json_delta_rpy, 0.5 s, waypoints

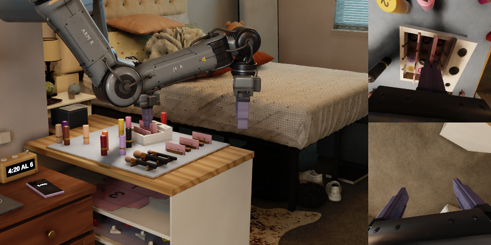R 500 7 1078, 0 0 -100, 0 100 0, 94. L 168 671 875, 4 -5 -100, 76 65 0, 2. Base. Camera 423 -1424 1460, -5 96 -27, 100 5 0

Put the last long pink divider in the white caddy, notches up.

{"right": {"position": {"x": 0.3, "y": -0.2, "z": 0.2}}, "left": {"position": {"x": 1.8, "y": -2.3, "z": -9.4}, "rotation": {"roll": 2.8, "pitch": 2.1, "yaw": 0.1}, "grip": 0.00}, "base": {"forward": -0.1, "left": 0.0, "turn_left": 0.0}}
